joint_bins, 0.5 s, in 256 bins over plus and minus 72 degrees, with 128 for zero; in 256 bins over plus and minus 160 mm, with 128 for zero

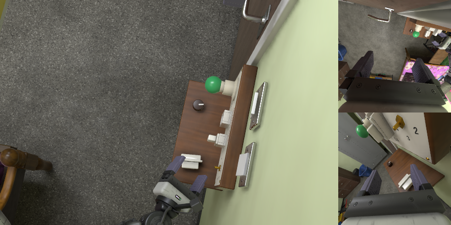R joints 55 48 -80 78 -20 36 102, 599 -200 127, 33 90 -27, 82 -42 -39, 71. L joints 121 24 -106 67 117 -98 42, 607 165 511, 0 0 -100, 0 -100 0, 94. Torso joints 389. Camera 571 -274 1393, -4 17 -99, 98 21 -1

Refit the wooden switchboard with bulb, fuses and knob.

133 104 129 73 113 194 75 194 128 128 128 128 128 128 128 255 128
